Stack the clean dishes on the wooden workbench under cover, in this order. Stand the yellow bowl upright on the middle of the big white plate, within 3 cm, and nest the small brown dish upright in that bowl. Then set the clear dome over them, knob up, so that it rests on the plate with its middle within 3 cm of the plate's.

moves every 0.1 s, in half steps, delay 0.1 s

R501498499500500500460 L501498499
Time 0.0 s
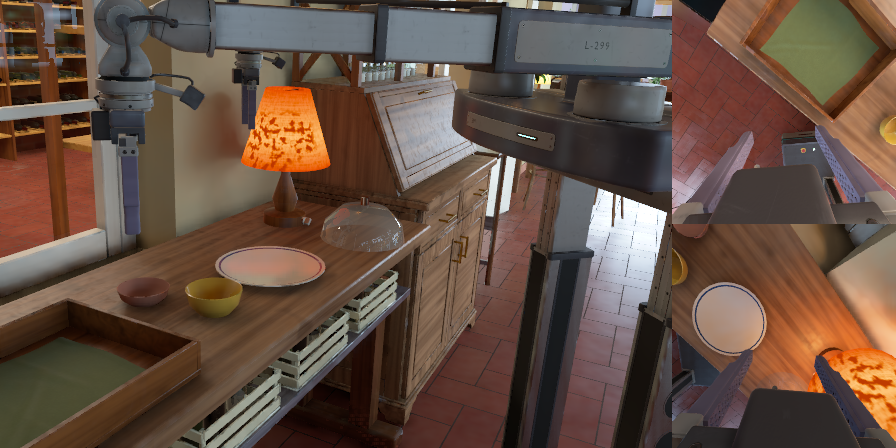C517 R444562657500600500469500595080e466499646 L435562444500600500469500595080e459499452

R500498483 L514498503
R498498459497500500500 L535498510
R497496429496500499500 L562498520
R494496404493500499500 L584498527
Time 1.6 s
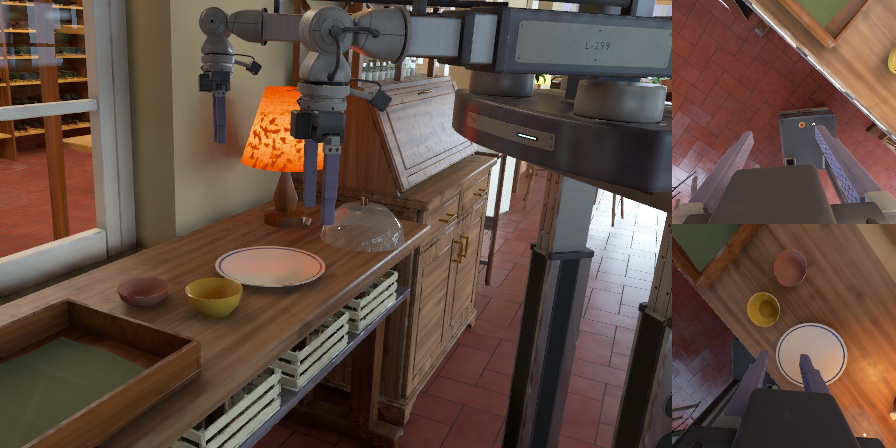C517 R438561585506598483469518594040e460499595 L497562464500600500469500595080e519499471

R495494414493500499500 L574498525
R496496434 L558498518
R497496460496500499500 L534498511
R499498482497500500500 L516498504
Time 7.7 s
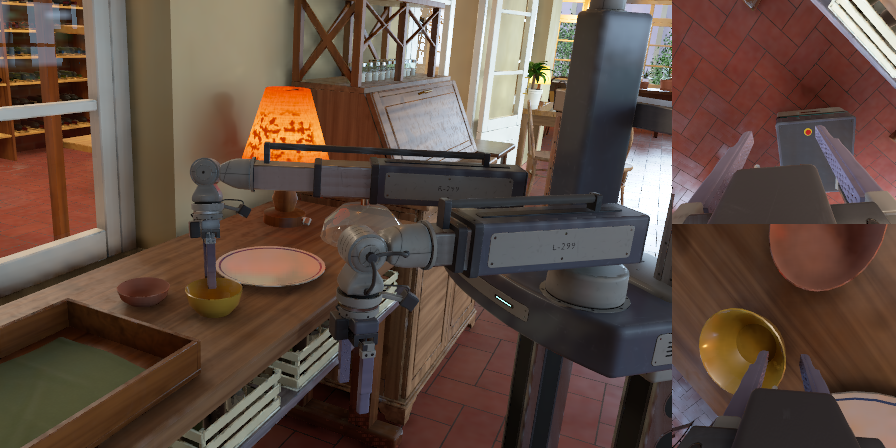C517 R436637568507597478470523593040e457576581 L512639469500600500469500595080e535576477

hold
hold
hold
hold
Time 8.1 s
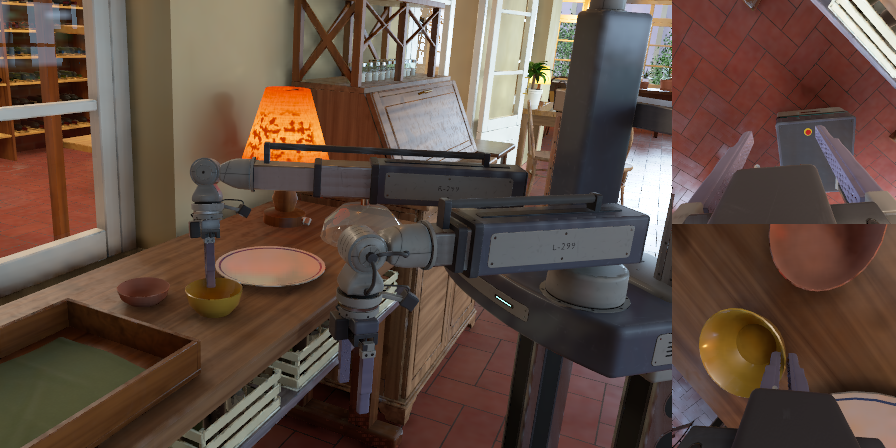C517 R436637568507597478470523593004e457576581 L512639469500600500469500595080e535576477

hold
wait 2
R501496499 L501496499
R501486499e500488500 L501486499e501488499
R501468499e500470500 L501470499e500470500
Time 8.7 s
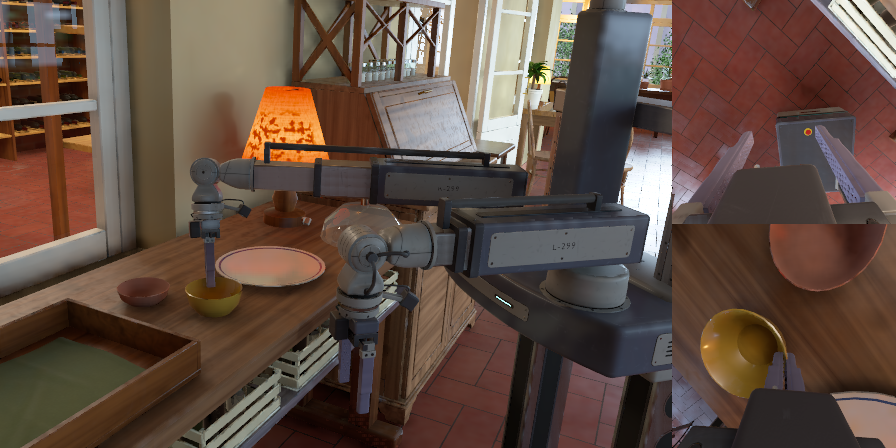C517 R436637567507597479470522593002e457576581 L512638469500600500469500595080e535576477

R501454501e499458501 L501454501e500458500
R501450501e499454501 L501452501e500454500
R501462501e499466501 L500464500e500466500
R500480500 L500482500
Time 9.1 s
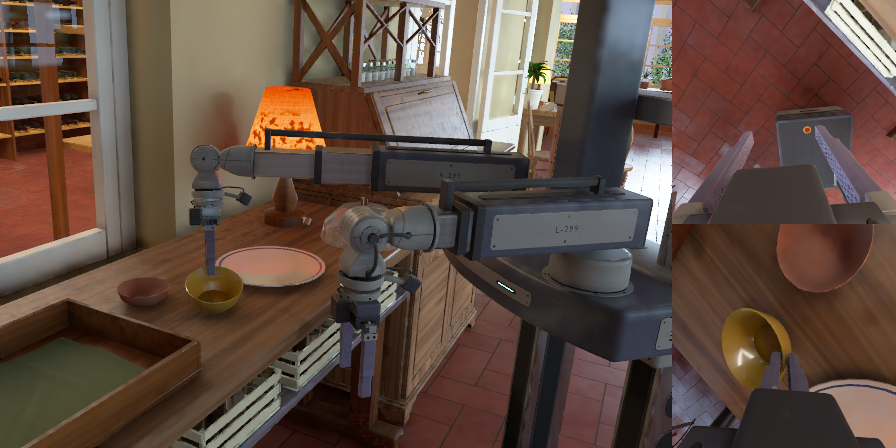C517 R436629568507597479470522593009e457569581 L512630469500600500469500595080e536569477

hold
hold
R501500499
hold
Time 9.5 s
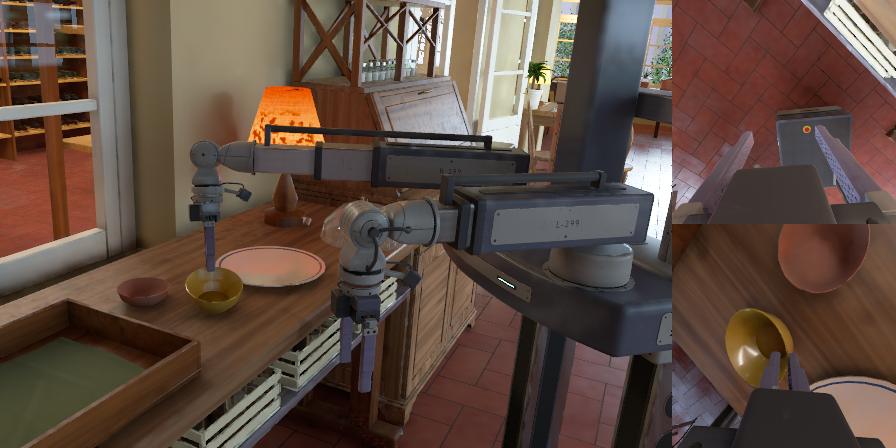C517 R436628568507597478470523593010e457567581 L512629469500600500469500595080e535567477

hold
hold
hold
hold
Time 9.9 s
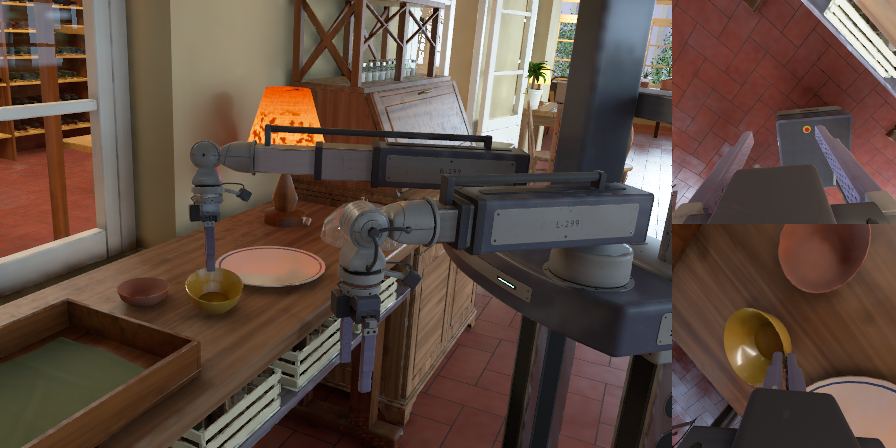C517 R436628568507597479470522593004e457567581 L512629469500600500469500595080e535567477

R500504500 L501504499
R500514500e499516501 L501514499e500516500
R500524500e499526501 L500524500e500526500
R501522499e499524501 L500524500e500524500
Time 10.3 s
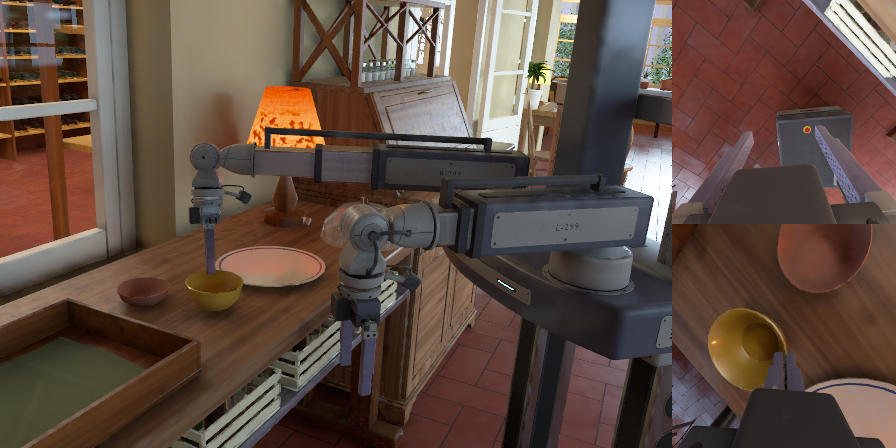C517 R436630568507597479470522593002e457568581 L512631469500600500469500595080e536568477

R501512499
hold
hold
hold
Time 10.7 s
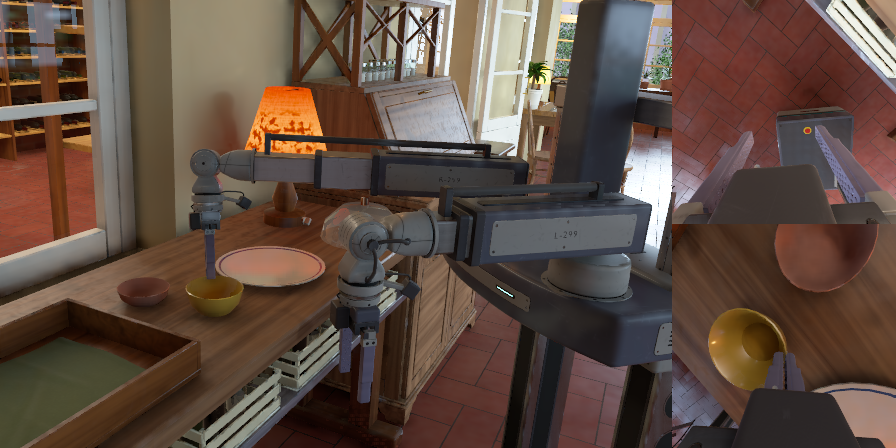C517 R436632567507597479470522593002e457571581 L512634469500600500469500595080e535571477

R500498500500500500528
hold
hold
hold
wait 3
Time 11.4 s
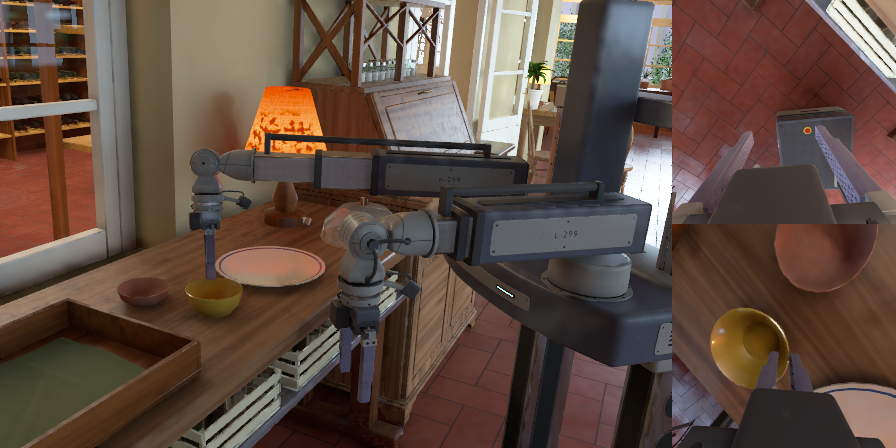C517 R436632567507598479470522593019e457571581 L512634469500600500469500595080e535571477

hold
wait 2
R500500500 L500500500
R500510500e499512501 L500510500e500512500
R500522500e499524501 L500522500e500524500
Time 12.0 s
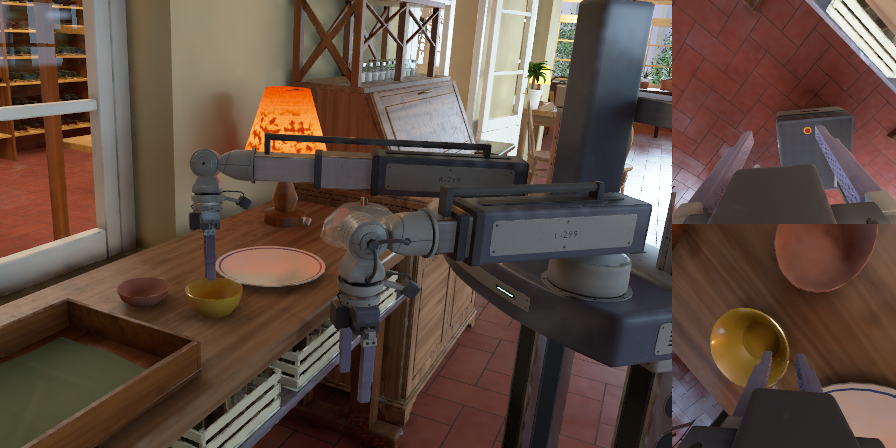C517 R436632567507597479470522593030e457571581 L512634469500600500469500595080e535571477

R500528500e499530501 L500528500e500530500
R500520500e499522501 L500522500e500522500
hold
hold
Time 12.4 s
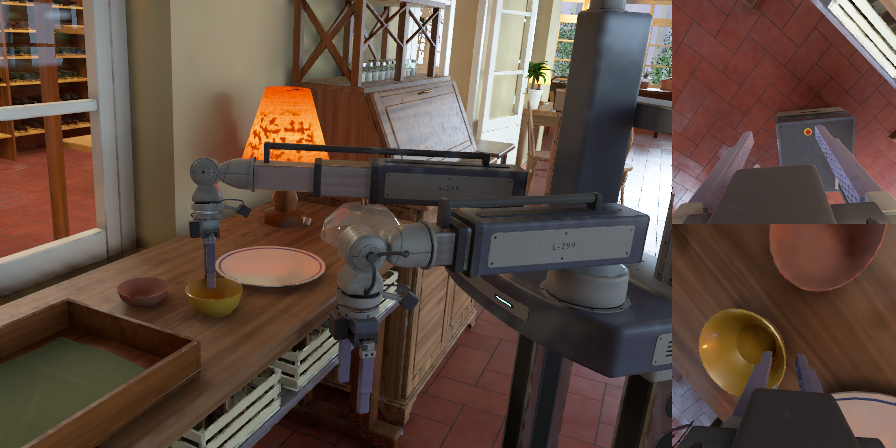C517 R436637568507597479470522593030e457576581 L512639469500600500469500595080e535576477

hold
R503498500500500500470
hold
hold
R500498500
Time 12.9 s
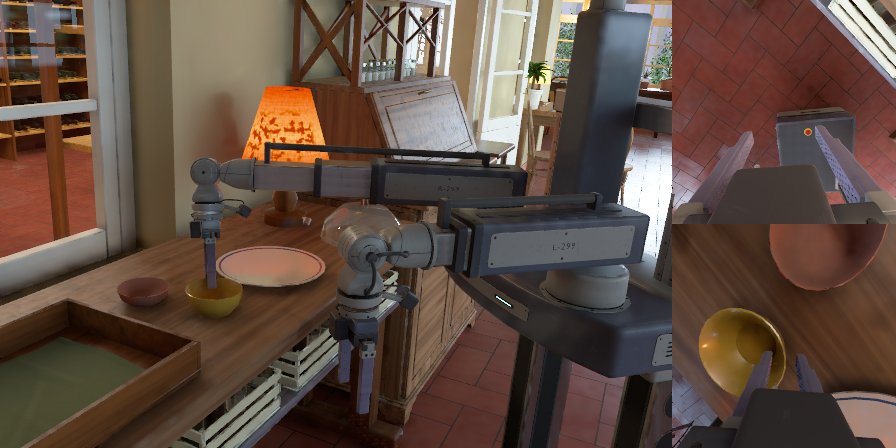C517 R436637568507597479470522593030e457576581 L512639469500600500469500595080e535576477

hold
hold
hold
hold
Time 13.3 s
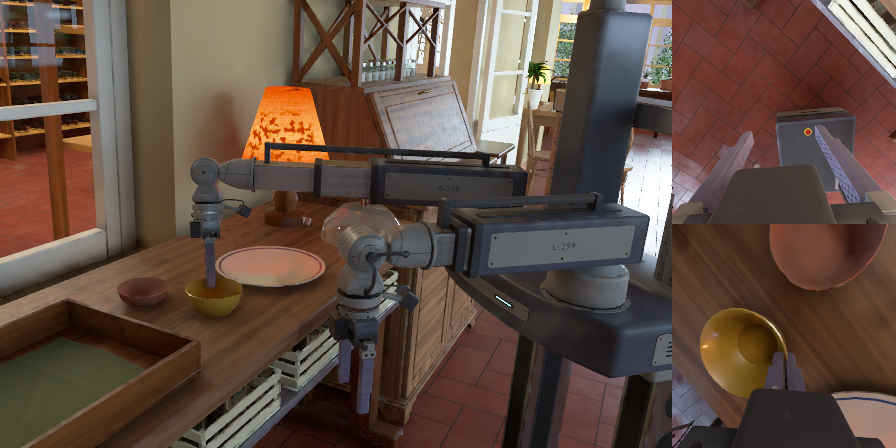C517 R436637568507597479470522593003e457576581 L512639469500600500469500595080e535576477

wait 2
R500494500 L501494499
R500480500e499482501 L501480499e501482499
R501464499e499466501 L500464500e500466500
R501452499e499456501 L501454501e500456500
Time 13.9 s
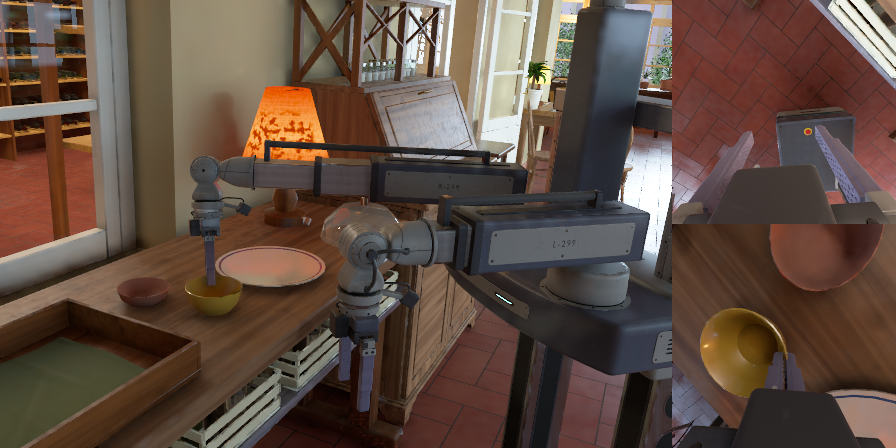C517 R436635568507598479470522593002e457575581 L512636469500600500469500595080e535575477

R501454499e499458501 L501456501e501458501
R500466500e499470501 L501468499e500470500
R500484500 L500486500
hold
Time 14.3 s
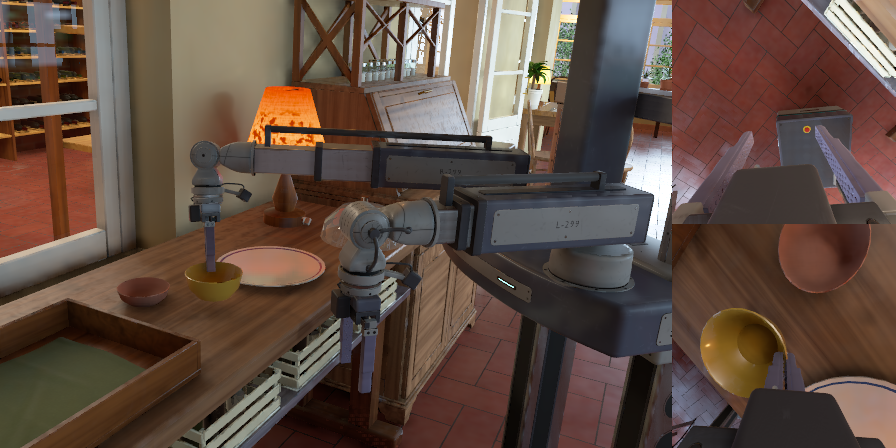C517 R436628568507597479470522593002e457567581 L512629469500600500469500595080e535567477

hold
R510498521
R520498542
R531498571
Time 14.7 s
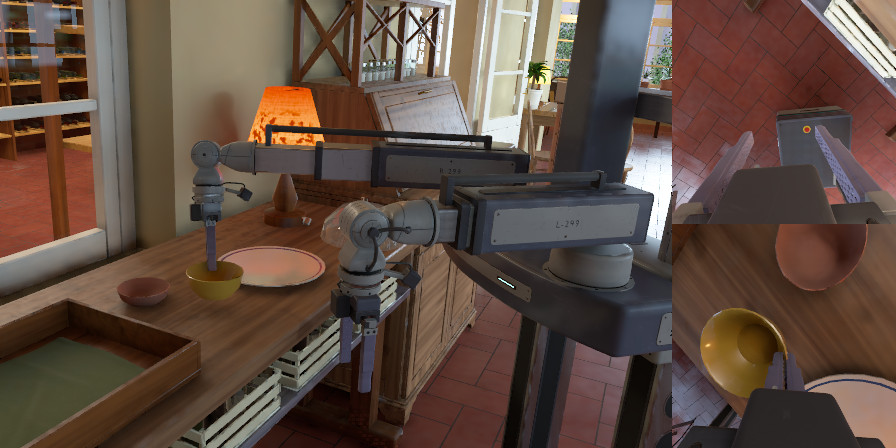C517 R437628570507598479470522593002e457567582 L512629469500600500469500595080e535567477

R538498586499500499500
R543498596
R543498596
R543498596
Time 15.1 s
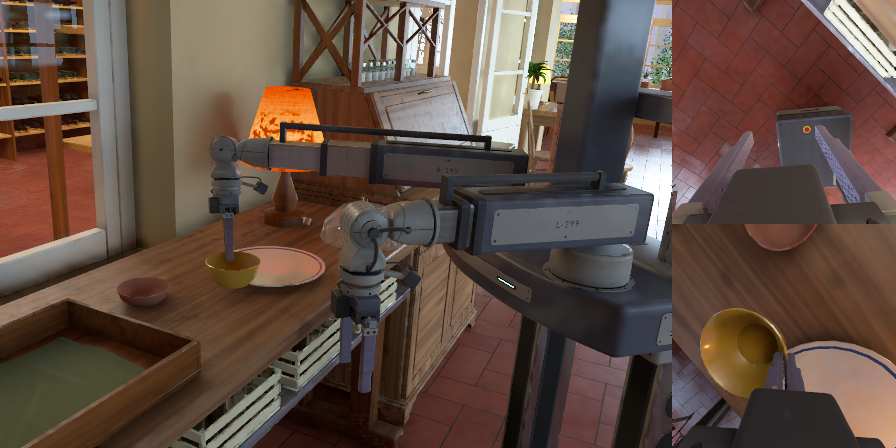C517 R445628587507597478470523592002e464567596 L512629469500600500469500595080e535567477

R543498596
R543498596
R543498596
R540498590 L501498499
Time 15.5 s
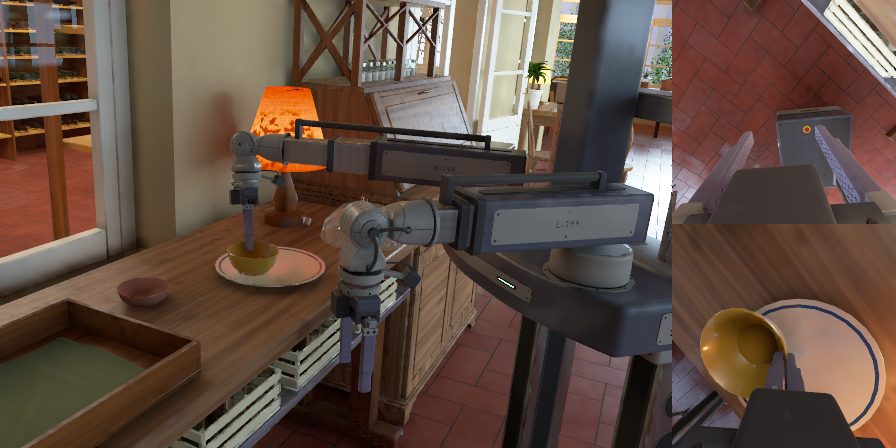C517 R453628606507597478470523592002e472567611 L512629469500600500469500595080e535567477

R536498583
R528498565
R521498547
R511498523
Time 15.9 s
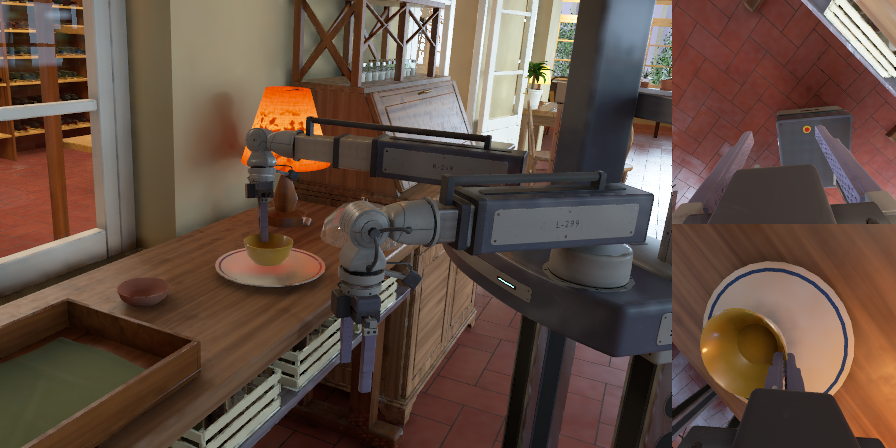C517 R460628622507597478470523592002e478567625 L512629469500600500469500595080e536567477

hold
R500496500
hold
hold
R500502500 L500504500
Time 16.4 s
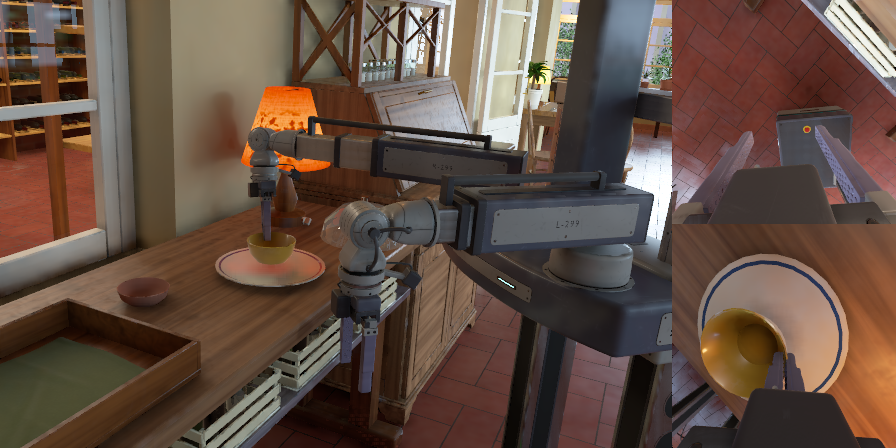C517 R461628623507597478470523593002e479567627 L512629469500600500469500595080e536567477

R500514500e501518501 L500516500e500518500
R500530500e501532501 L500530500e500532500
R501536499e501540501 L501538499e500540500
R501530499e501534501 L501532499e500534500
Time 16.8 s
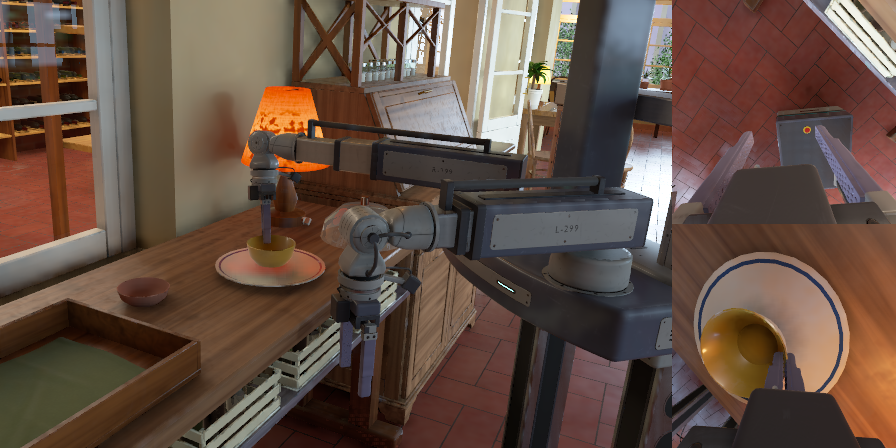C517 R461631624507597478470523593002e479570627 L512632469500600500469500595080e535570477

hold
hold
R500498500
hold
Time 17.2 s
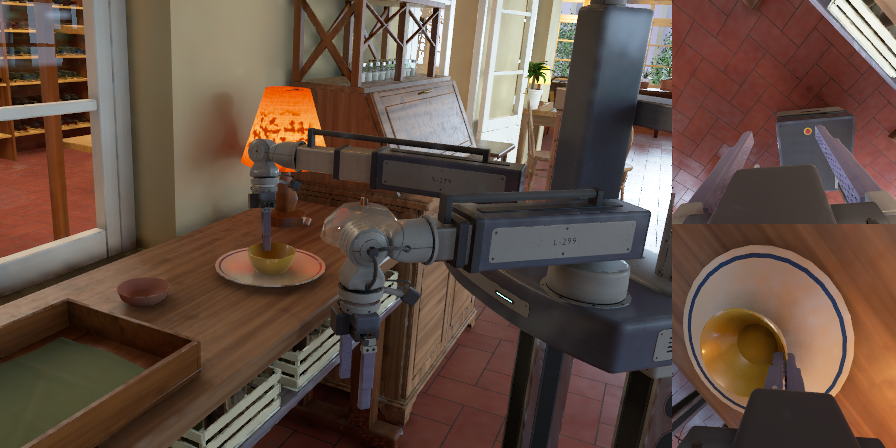C517 R461635624507597478470523592002e479574627 L512636469500600500469500595080e536574477

hold
R501498499500500500524
hold
hold
hold
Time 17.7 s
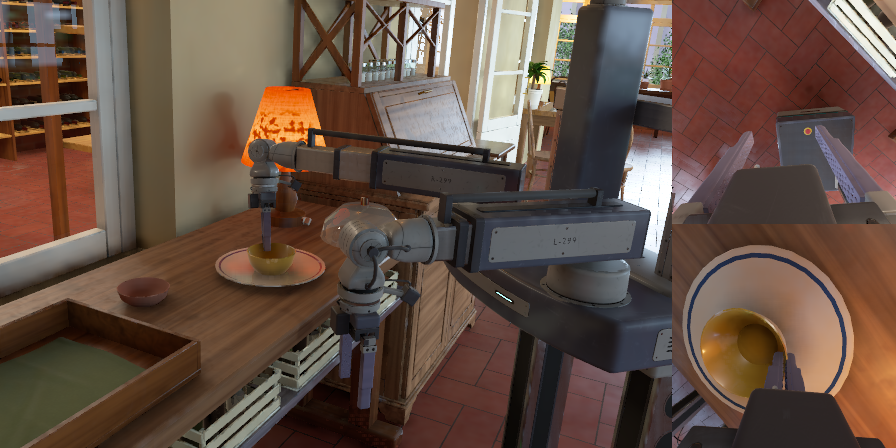C517 R461635624507597479470523593007e479574627 L512636469500600500469500595080e536574477

hold
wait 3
L499498499
R500488500e500490500 L499488499e500490500
R500472500e500474500 L500472500e500474500
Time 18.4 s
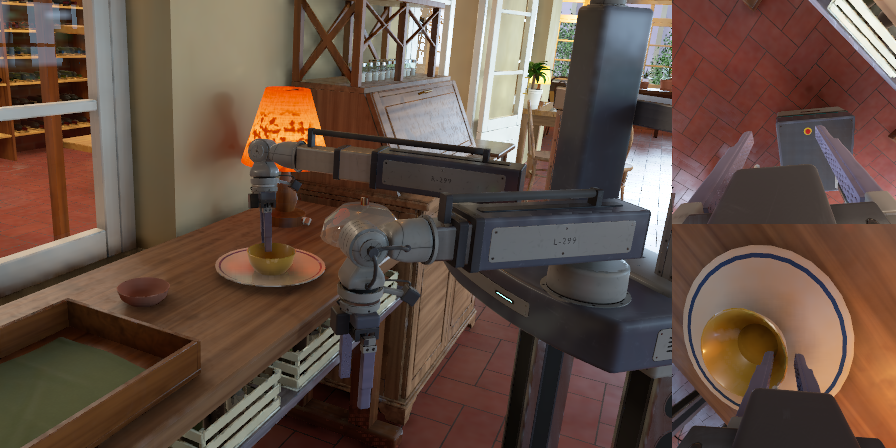C517 R461635624507597478470523593026e479574627 L512636469500600500469500595080e536574477

R500458500e500460500 L501458499e501460501
R501458499e500460500 L501458499e500460500
R500470497e500472500 L501470499e500472500
L500488500
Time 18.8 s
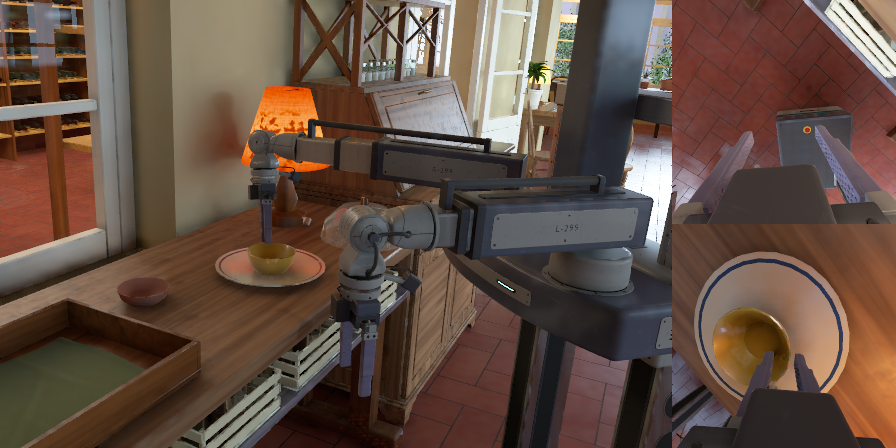C517 R461628624507597478470523593026e479567627 L512630469500600500469500595080e535567477

R500498500
hold
hold
hold
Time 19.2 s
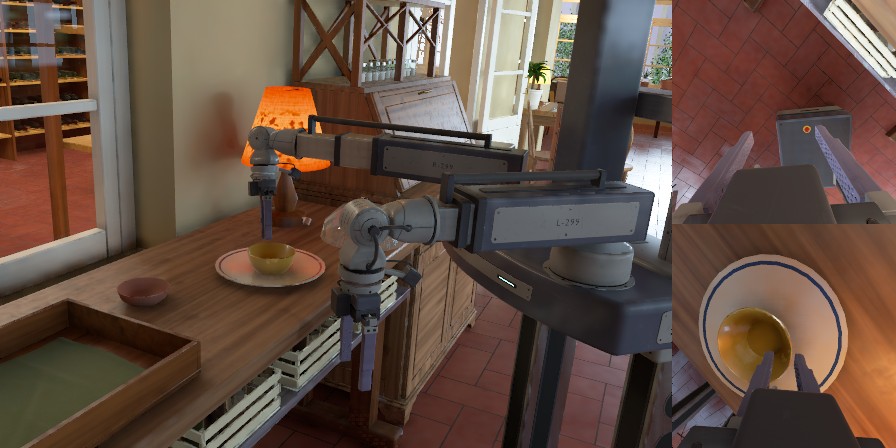C517 R461627624507597479470523593026e479566627 L512629469500600500469500595080e535566477

R476500487501500501532
R448500476
R419502459506500503500
R404502449508500503500
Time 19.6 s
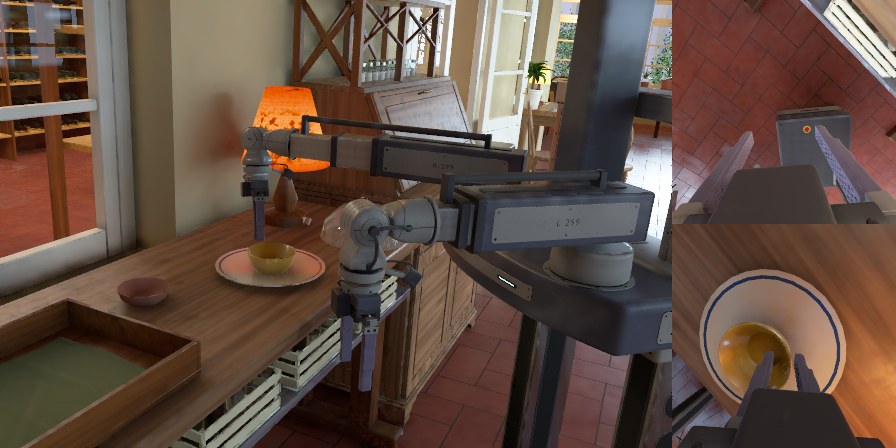C517 R454627621507598479470522593029e475566625 L512629469500600500469500595080e535566477

R399502440508500503500
R401500435508500503500
R409500432507500504500
R414500428507500504500
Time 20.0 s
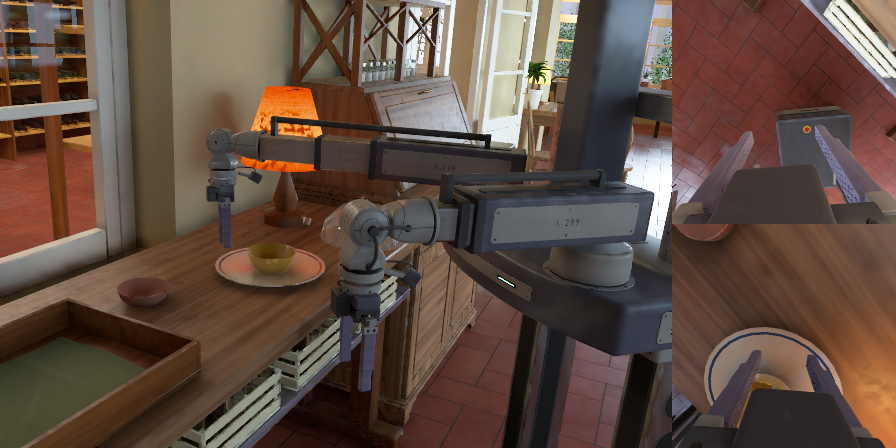C517 R434628609505599486469515594058e458566614 L512629469500600500469500595080e535566477

R419500425507500504500
R423500421508500503500
R430500417508500503500
R435498413507500504500
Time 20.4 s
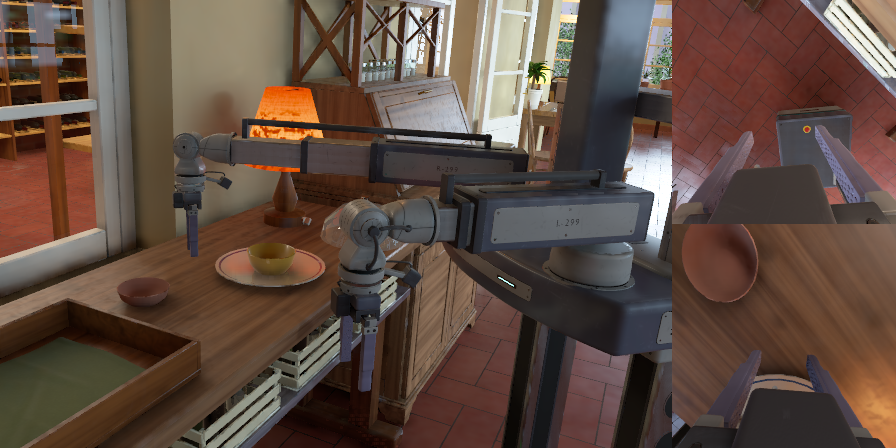C517 R418629594503600491469509595058e443566599 L512629469500600500469500595080e535566477

R442498411507500504500
R447498408506500503500
R454498407506500503500
R462498414506500503500
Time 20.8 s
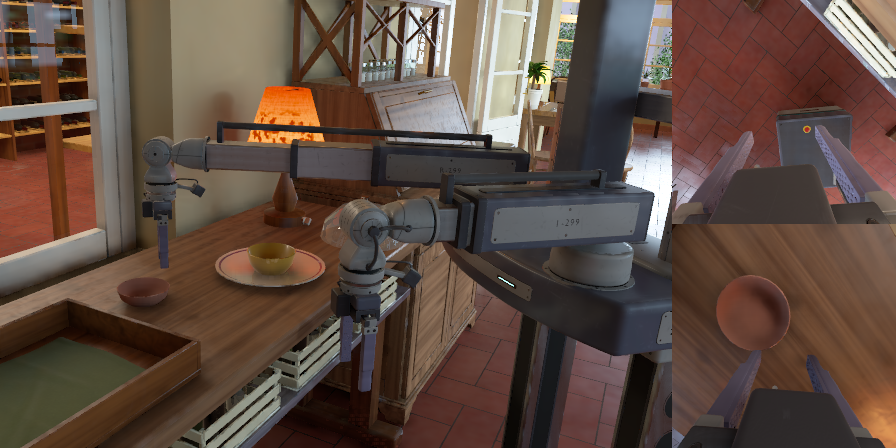C517 R407629576502600496469504595058e432566581 L512629469500600500469500595080e535566477

R471498429506500503500
R480498449504500501500
R490498473
hold
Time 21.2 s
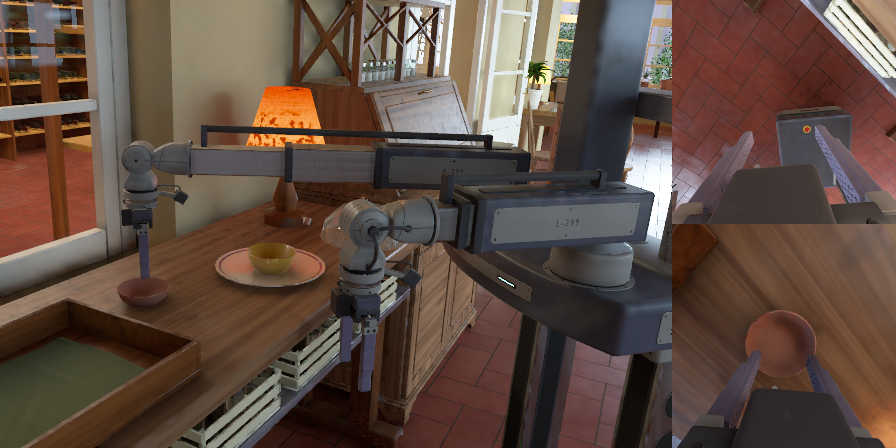C517 R401629563500600500469500595058e426566567 L512629469500600500469500595080e535566477

hold
hold
hold
hold
R501508499e503510500 L500508500e500510500
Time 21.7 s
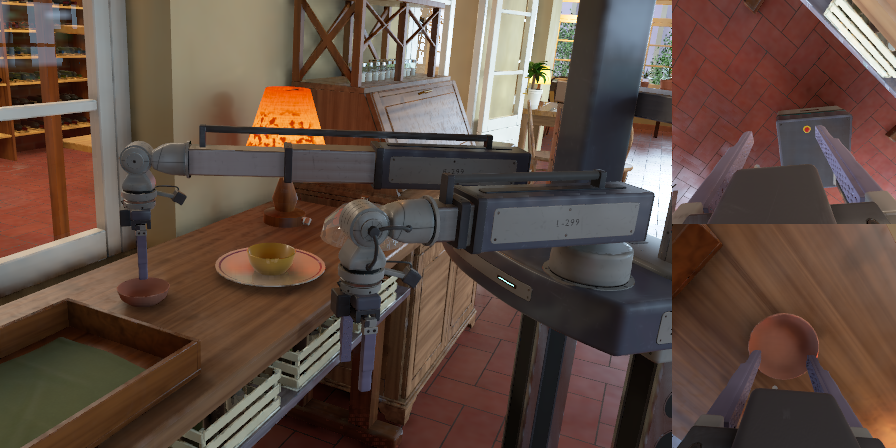C517 R401629563500600500469500595058e426566566 L512629469500600500469500595080e535566477

R501524499e503526500 L500524500e500526500
R501542499e501540499 L500542500e500540500
R501548501e503548500 L503548500e501548501
R501544501e503546500 L503544500e501546501
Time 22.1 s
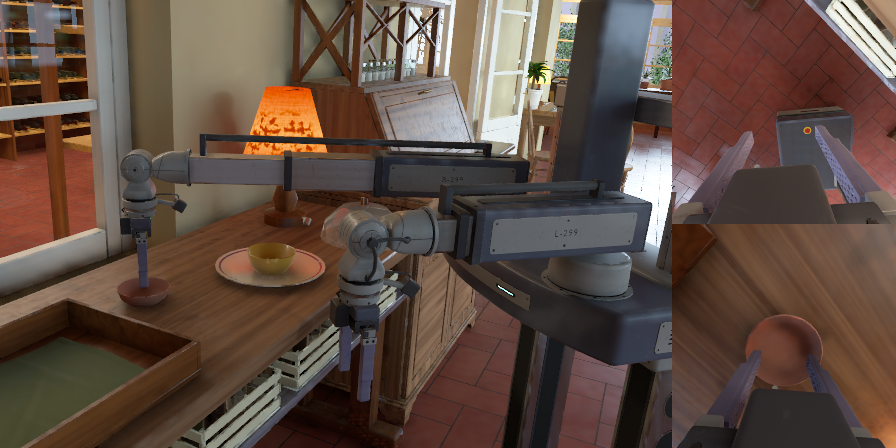C517 R401634563500600500469501595058e426570566 L512634469500600500469500595080e535570477

R500528500e500530500 L500528500e500530500
L500510500
hold
hold
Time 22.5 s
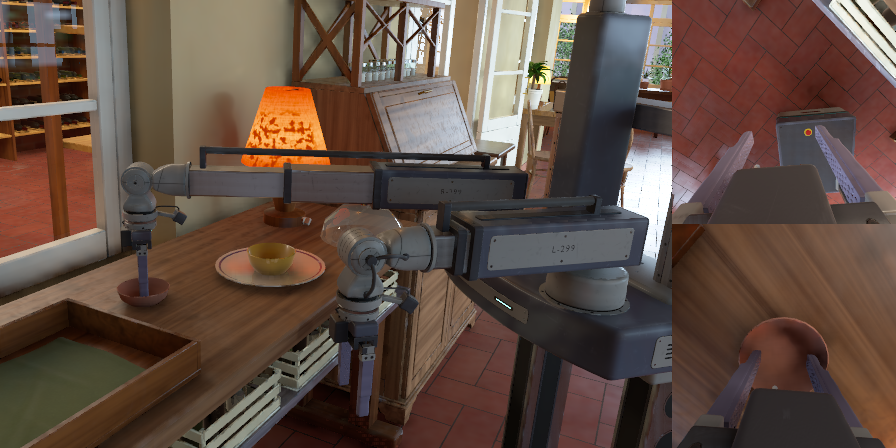C517 R401640563500600500469501595058e426577566 L512640469500600500469500595080e535577477

R501498501500500500514
hold
hold
hold
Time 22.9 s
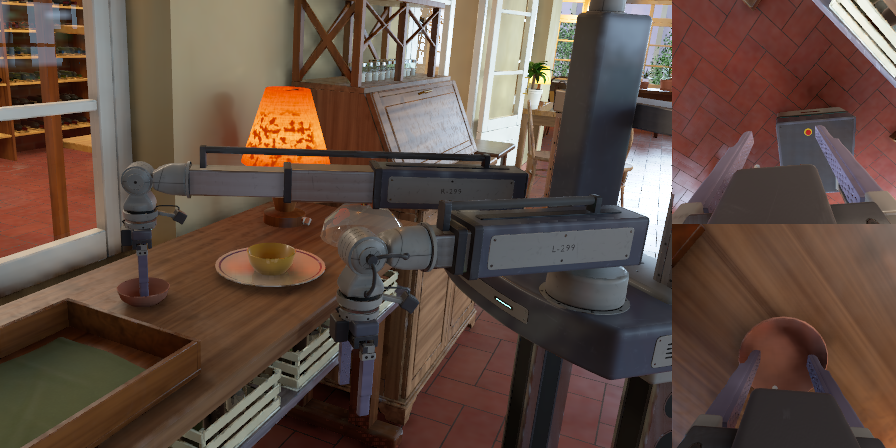C517 R401639563500600500469501595064e426577566 L512639469500600500469500595080e536577477

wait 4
R501494499 L500494500
R501482499e501486499 L500484500e500486500
R501466499e501468499 L500466500e500468500
R500448500e501456499 L503450500e500456500
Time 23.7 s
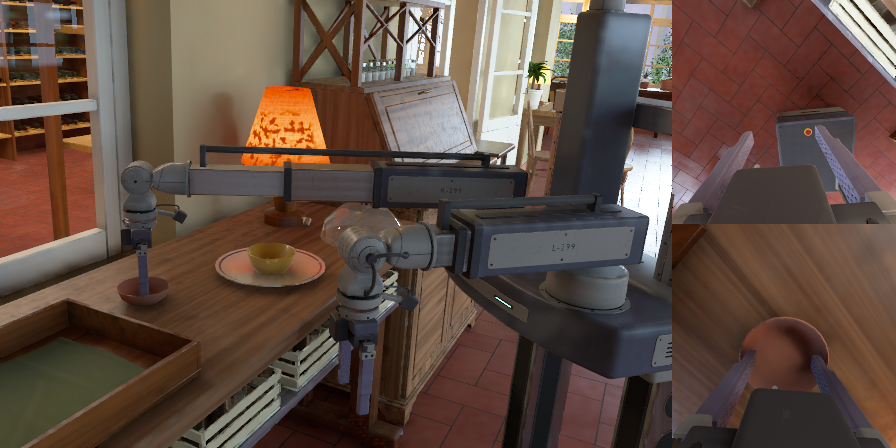C517 R401639563500600500469501595070e426576566 L512638469500600500469500595080e535576477

R500438500e503450500 L503438500e501450499
R501436501e503450500 L501436499e500450500
R501436501e503452500 L500438500e500452500
R501442501e503452500 L500442500e500452500
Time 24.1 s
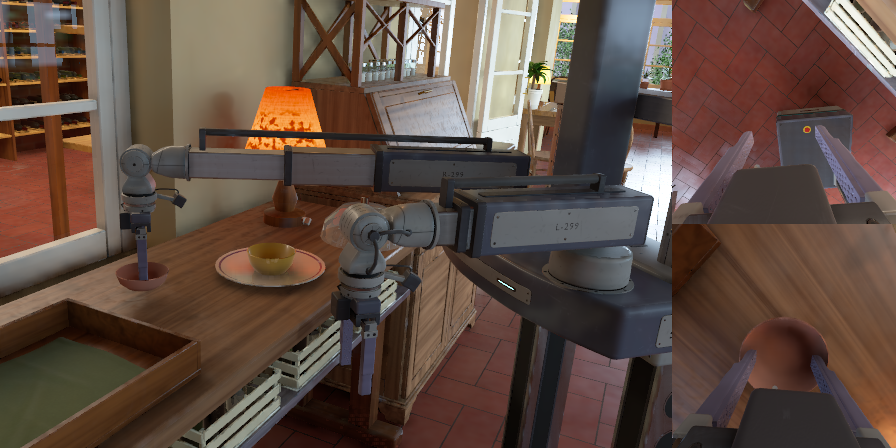C517 R401629563500600500469501595070e426566566 L512629469500600500469500595080e536566477

R501452499e501456499 L501454501e500456500
L501472499
hold
hold
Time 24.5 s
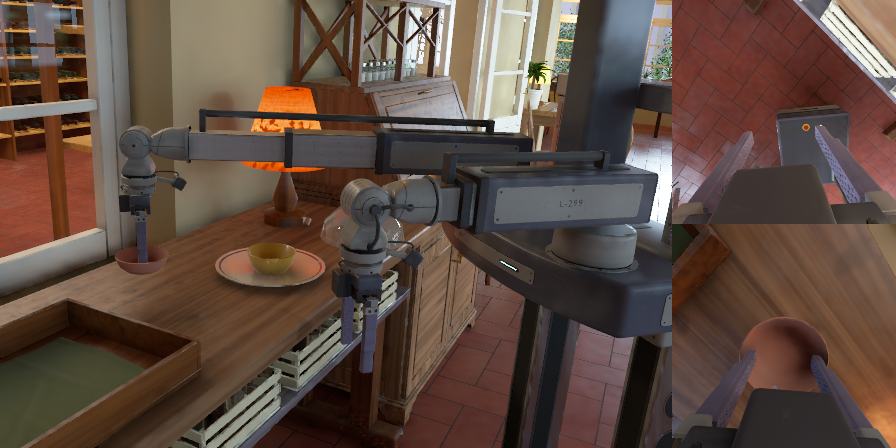C517 R401621563500600500469501595070e426558566 L512621469500600500469500595080e536558477

hold
hold
R517496514
R538496530
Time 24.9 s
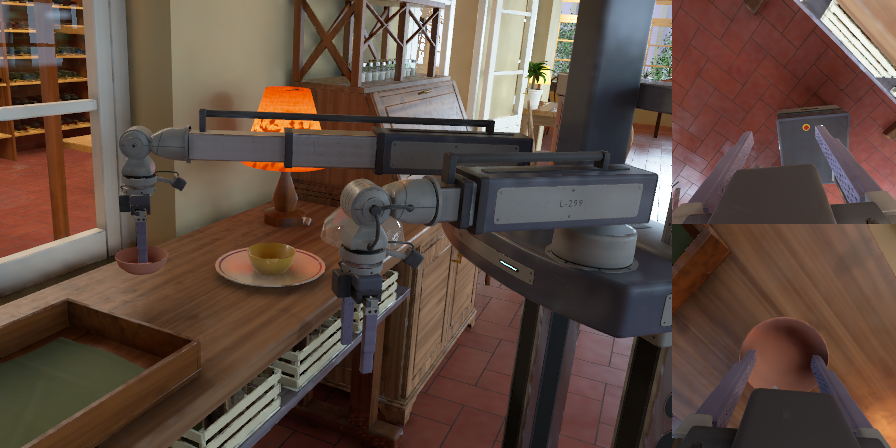C517 R401621563500600500469501595070e426558566 L512621469500600500469500595080e535558477

R562496548
R577498556 L501498501
R582498562
R584498563
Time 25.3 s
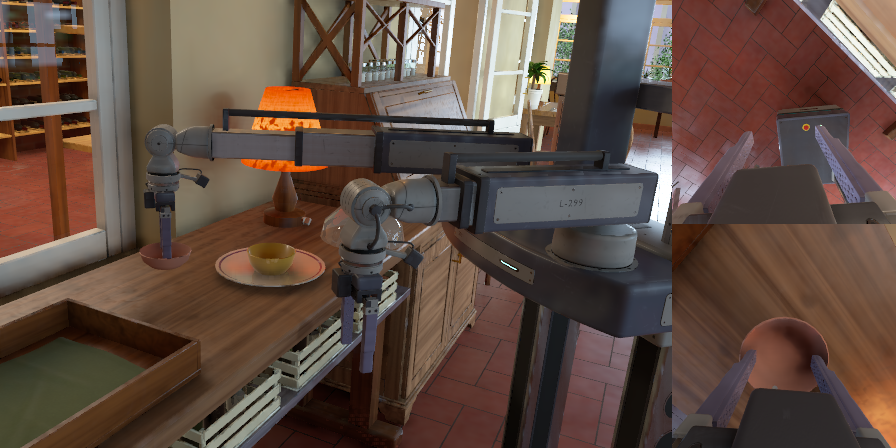C517 R413621572500600499469501595070e436558573 L512621469500600500469500595080e535558477

R584498563
R584498563
R581498563
R581498563
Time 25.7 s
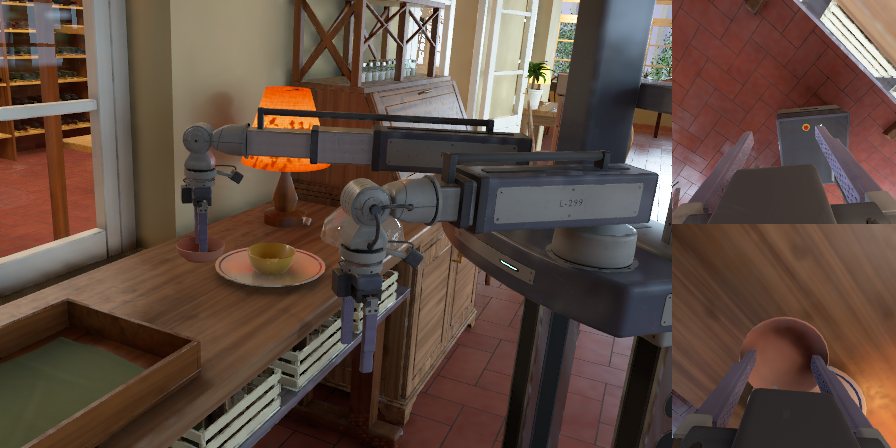C517 R430621585500600499469501595070e453558583 L512621469500600500469500595080e535558477

R581498563
R584498563
R584498563
R582498562
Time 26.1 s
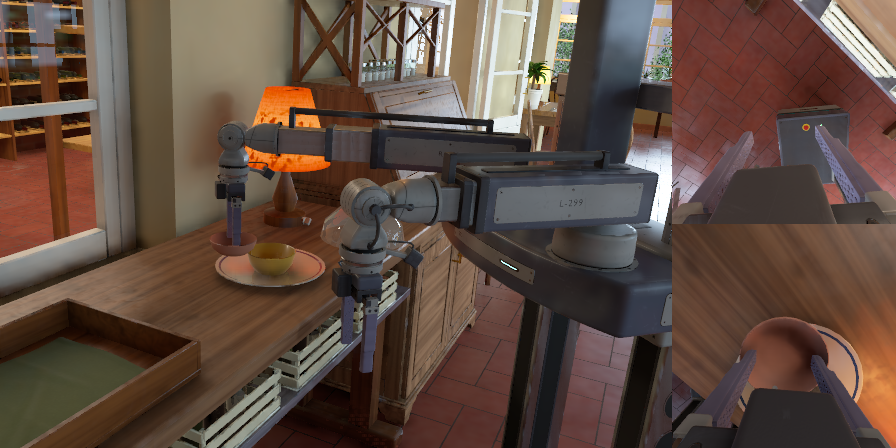C517 R446621597500600499469501595070e469558594 L512621469500600500469500595080e535558477

R577498559
R571498554
R555498541
R541498530
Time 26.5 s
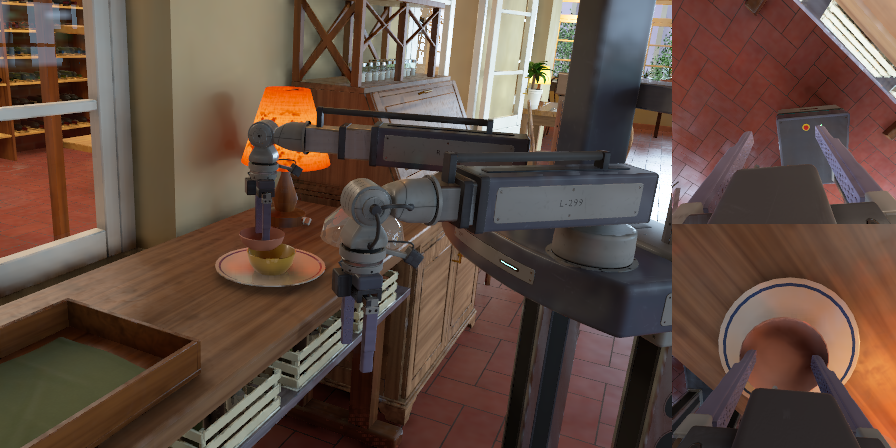C517 R461621609500600499469501595070e484558603 L512621469500600500469500595080e535558477

R521498515
hold
hold
R500498500
hold
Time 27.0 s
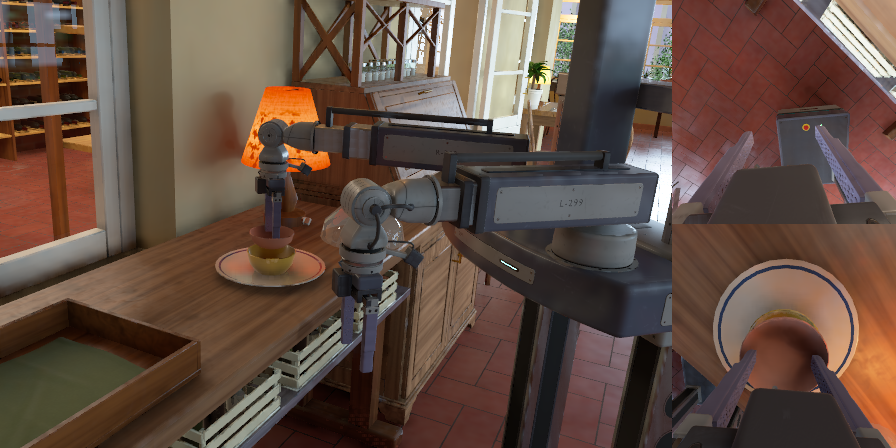C517 R465621612500600499469501595070e489558606 L512621469500600500469500595080e535558477

R500504500 L500504500
R500516500e501518499 L501518499e500518500
R500534500e501534499 L501534499e500534500
R501548499e501544499 L501548499e500544500
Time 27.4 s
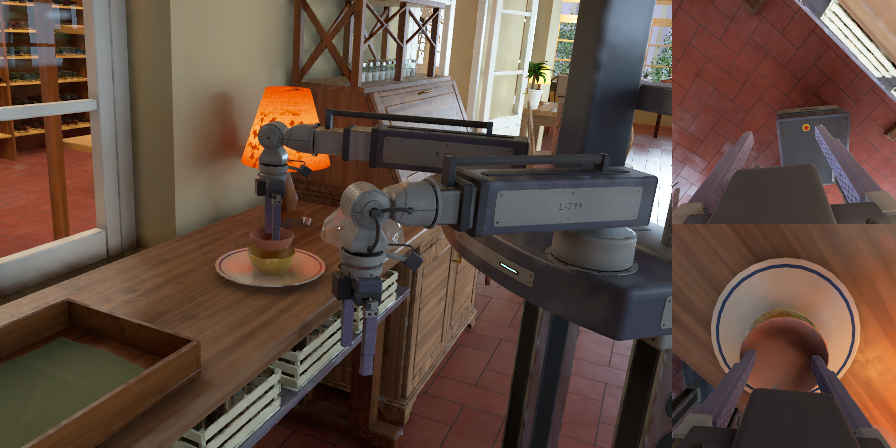C517 R465623612500600500469501595070e489559606 L512623469500600500469500595080e535559477

R501552499e501550499 L500552500e500550500
R500544500e501546499 L500544500e500546500
R500528500e501530499 L500528500e500530500
hold
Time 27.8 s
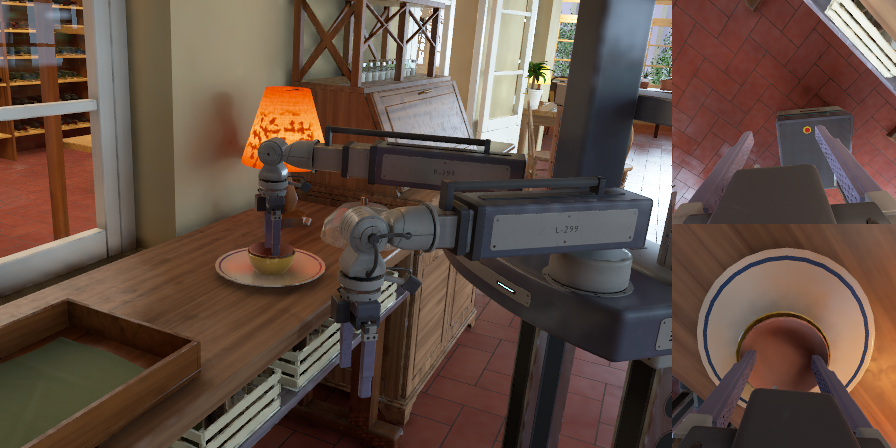C517 R465632612500600500469500595070e489569606 L512632469500600500469500595080e536569477

hold
hold
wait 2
R500498500500500500490
R500498500500500500490
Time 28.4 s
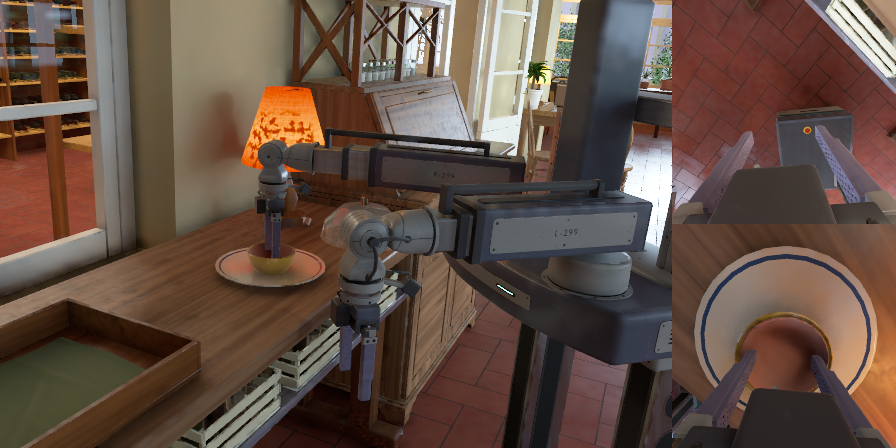C517 R465633612500600500469500595070e489570606 L512633469500600500469500595080e536570477

R500498500500500500490
R501498499501500501490
hold
R500498497500500500500
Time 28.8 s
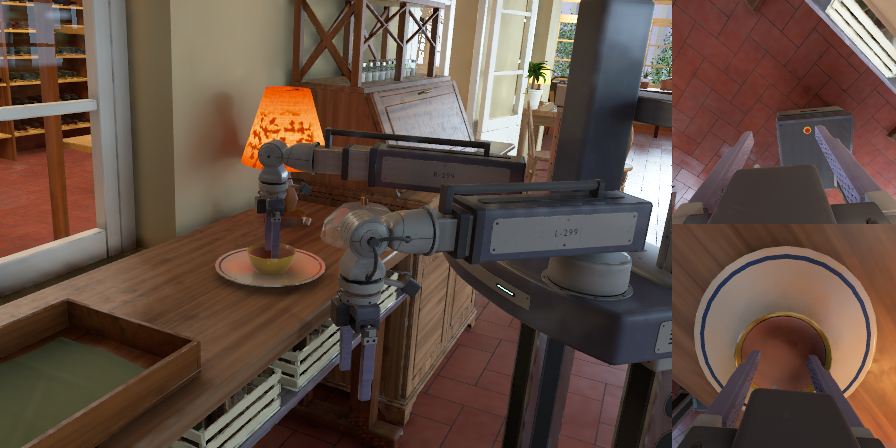C517 R465633612500600500469500595060e489570606 L512633469500600500469500595080e536570477

hold
R500498500
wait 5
R500494500 L500494500
R500484500e500484500 L500484500e500484500
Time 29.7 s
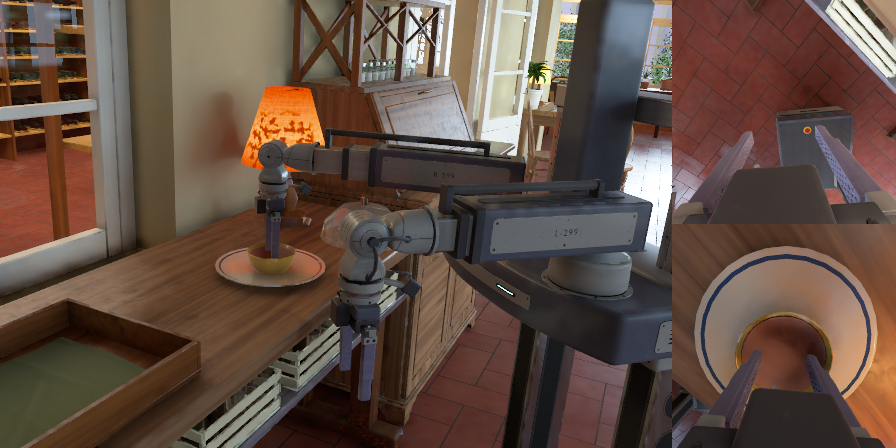C517 R465633612500600500469500595057e489570606 L512633469500600500469500595080e536570477

R500466500e500468500 L500466500e500468500
R500450500e500456500 L501450499e500456500
R500438500e500450500 L501438499e500450500
R501436499e501452499 L501438499e500452500
